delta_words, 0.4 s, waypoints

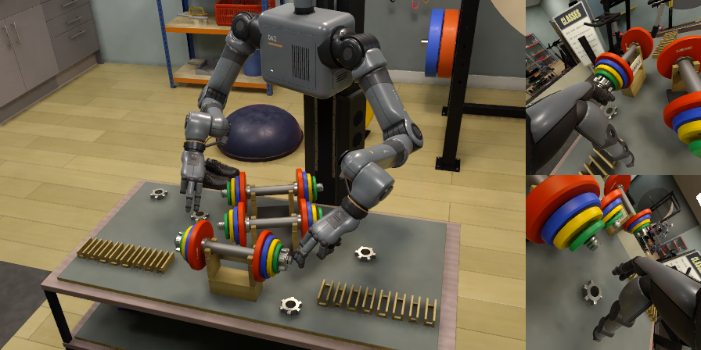R -262 894 1333, -23 97 -6, 5 -5 -100, 96, tips 16 -13 122, 29 106 123, 6 107 125, -13 40 67. L 85 851 1007, -17 97 17, 83 5 56, 96, tips 17 13 122, 29 -103 124, 6 -107 125, -13 -40 67. Base. Camera 1727, -3 53 85, 100 6 0

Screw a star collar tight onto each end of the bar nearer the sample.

R right 26 near 24 ccw 4t500500500i499500501m500500500r500500500 L right 44 near 2 ccw 4t500500500i500497499m500500500r500500501 B500500468
